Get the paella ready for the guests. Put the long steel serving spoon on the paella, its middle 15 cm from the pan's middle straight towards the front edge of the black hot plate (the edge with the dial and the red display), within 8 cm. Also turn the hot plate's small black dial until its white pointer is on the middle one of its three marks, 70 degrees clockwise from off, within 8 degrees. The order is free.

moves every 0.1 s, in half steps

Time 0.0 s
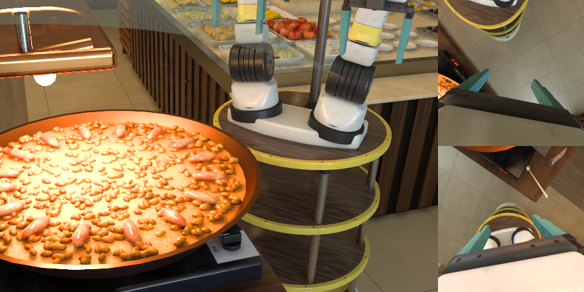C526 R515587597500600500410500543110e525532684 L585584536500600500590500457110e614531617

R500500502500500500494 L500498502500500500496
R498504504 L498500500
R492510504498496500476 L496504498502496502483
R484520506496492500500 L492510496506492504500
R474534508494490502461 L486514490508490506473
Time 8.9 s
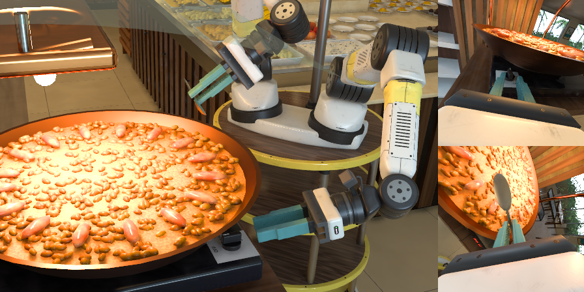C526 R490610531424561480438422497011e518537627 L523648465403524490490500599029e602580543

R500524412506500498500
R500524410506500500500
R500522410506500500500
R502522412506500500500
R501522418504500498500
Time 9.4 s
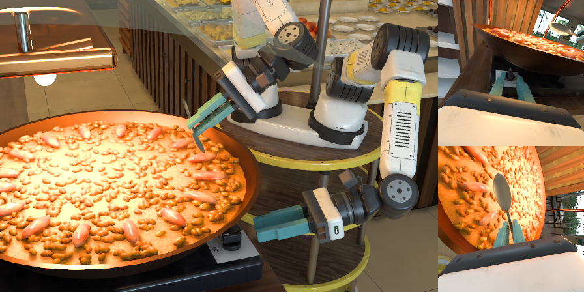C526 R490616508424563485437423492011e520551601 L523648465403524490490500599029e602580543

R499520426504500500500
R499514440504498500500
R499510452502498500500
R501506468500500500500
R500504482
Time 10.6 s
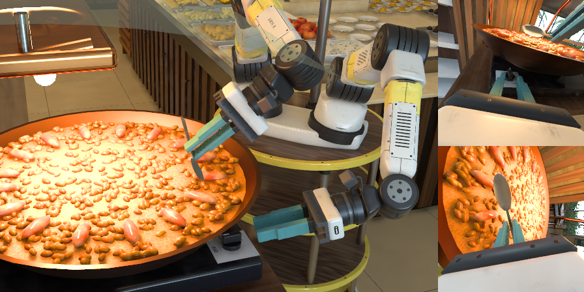C526 R490621490424564487437423490011e524566586 L523648465403524490490500600029e602580543

hold
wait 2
R498500504
R498504504
R498506504
R500508504
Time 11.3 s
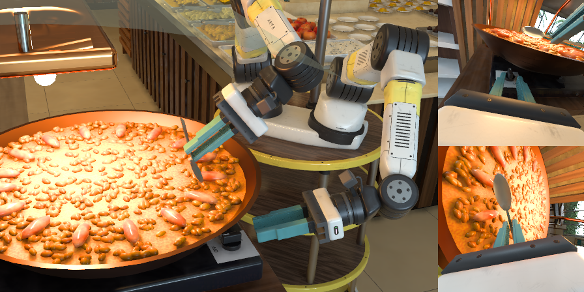C526 R490622491424564487437423490011e524566586 L523648465403524490490500600029e602580543

R500508504
R500508504
R500508504
R498508504
R498508504
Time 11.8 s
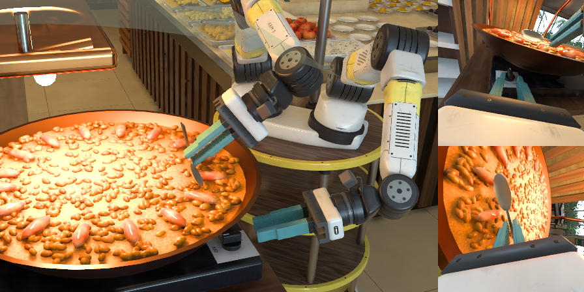C526 R490624491424564487437423490011e524566586 L523648465403524490490500600029e602580543

R498510504
R500512504504500500500
R500498504500500500500
R500498504502500498500
hold
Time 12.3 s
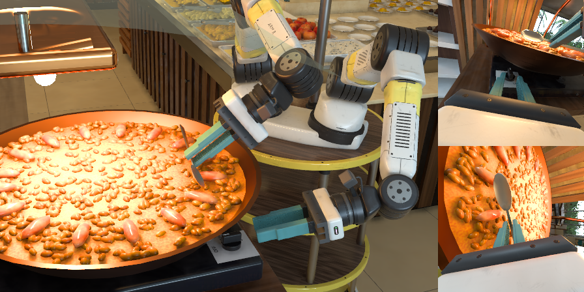C526 R490625491425564487436423490011e524566586 L523648465403524490490500600029e602580543

hold
hold
hold
R498498502502500500514
R496496502
R494494502
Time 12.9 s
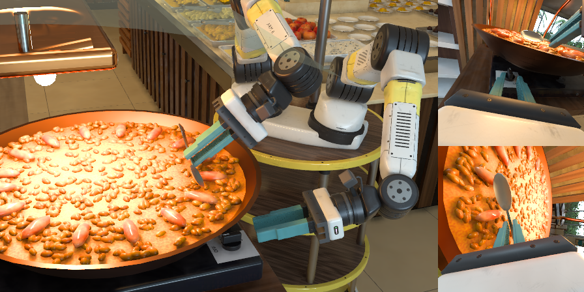C526 R490625491425565487436424489011e524567585 L523648465403524490490500600029e602580543

R494494504
R496494504
R496494504
hold
hold
hold
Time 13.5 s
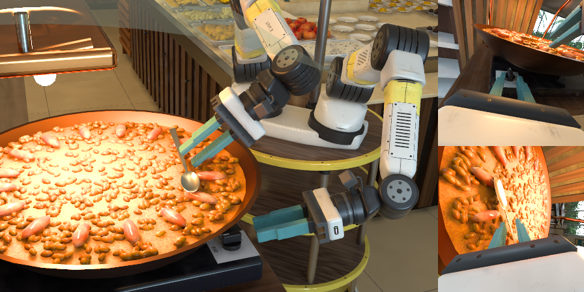C526 R489624491425565487436424489025e524567585 L523648465403524490490500600029e602580543

R502494504 L490500502
R508490504 L480500500
R518480506 L470502499
R530472511 L468504497
R546464517 L470504497
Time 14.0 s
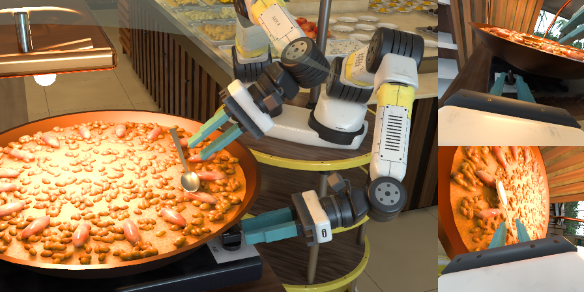C526 R493620491425565487436424489025e526565586 L517649464403524491490500600029e600582542

R560458521 L478504498
R572454523 L490502496
R574456525 L498500494
R568460525 L502498494500504500500
R558466523 L502498496500506500500
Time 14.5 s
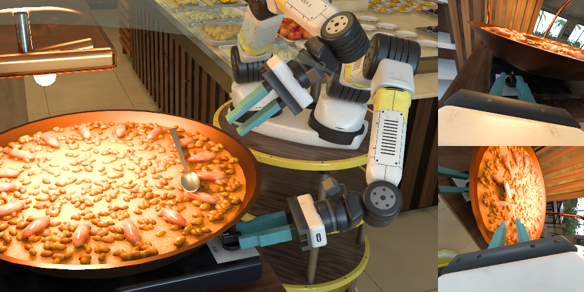C526 R513608497425565487436424489025e535562589 L515650462403524493492500600030e598585540

R540476517 L502498494500506500500
R524484510 L502498494500506500500
R510492506 L500498494498506500500
L500498496498506500500
L498498494500504500500
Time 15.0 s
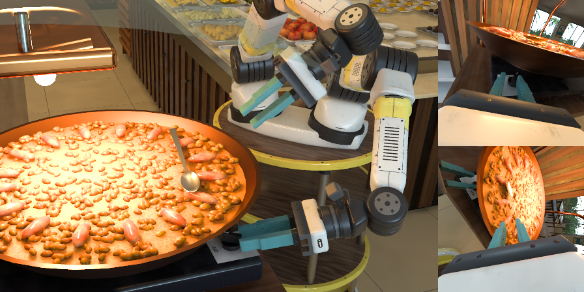C526 R518605499425565487436424489025e538561590 L515650460403524499499500600030e597590538

L496498494500504500500
L496498496500506500500
L494498496500506500500
L494498498500504500500
L496498500500504500500
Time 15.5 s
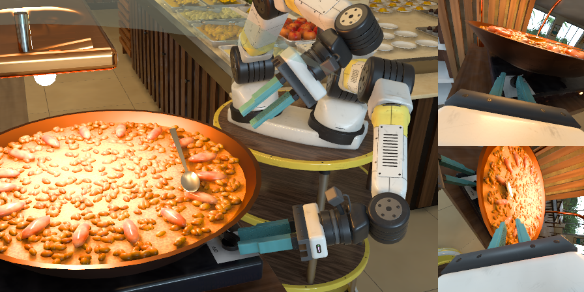C526 R518605498425565487436424489025e538561590 L515650458403524503503500600029e596596535

hold
hold
L506498502
L514496502
L532492503
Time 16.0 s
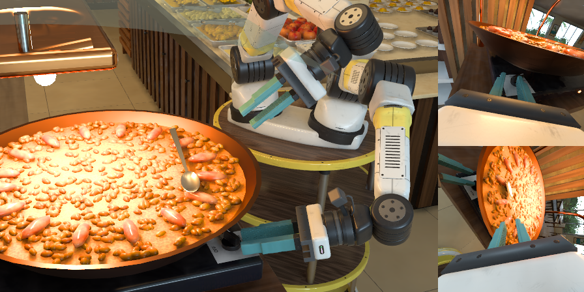C526 R518605498425565487436424489025e538561590 L517649458403524504504499600029e596597535

L548488501
L564484501
L572478501
L572474501
L564474501
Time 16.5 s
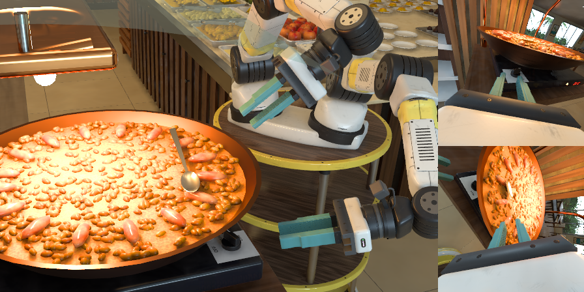C526 R518605499425565487436424489025e538561590 L535645457403524504504500600029e605594536

L546480503
L530486503
L512492502
hold
L498498504
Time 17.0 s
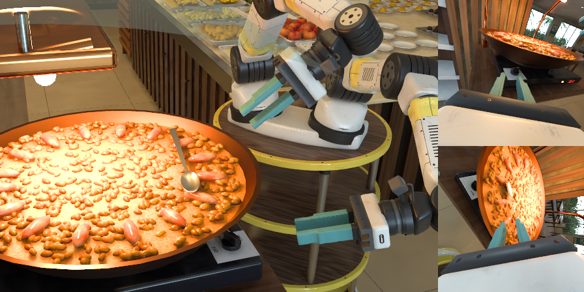C526 R518605499425565487436424489025e538561590 L541642457403524504504499600029e609594537

hold
hold
hold
L500498504
hold
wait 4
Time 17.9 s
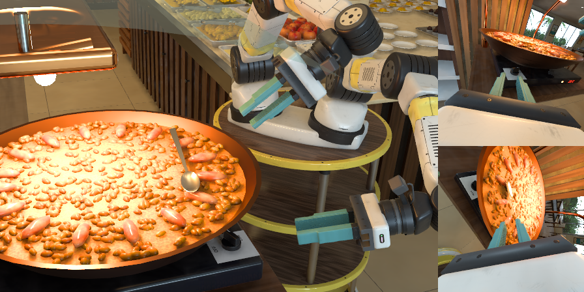C526 R518605499425565487436424489025e538561590 L541642457403524504504500600029e609593537

hold
hold
hold
hold
hold
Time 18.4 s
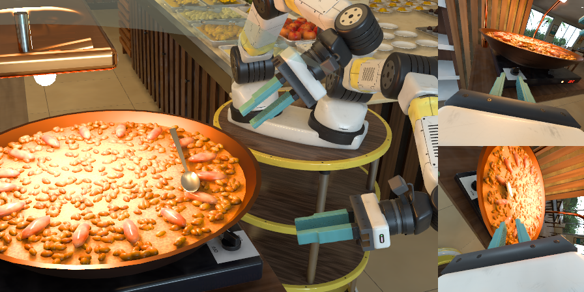C526 R518605499425565487436424489025e538561590 L541642457403524504504500600029e609593537

done
